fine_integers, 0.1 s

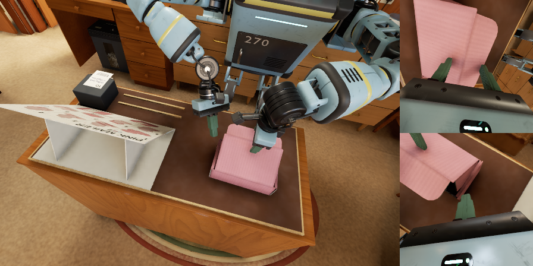R 506 -127 109, 46 31 -84, 68 -73 10, 0. L 517 7 143, -23 0 -97, -97 2 23, 66. Base. Camera 894 -115 625, -58 -9 -81, -25 97 7
50616,-12721,10891,-26867,-11065,-8524,0,51699,687,14330,20767,-21212,-2458,6555,0,0,0

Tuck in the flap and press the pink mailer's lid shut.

50951,-12633,10946,-25826,-13494,-6986,5,51692,699,14289,20778,-21184,-2439,6551,-10,-16,-4
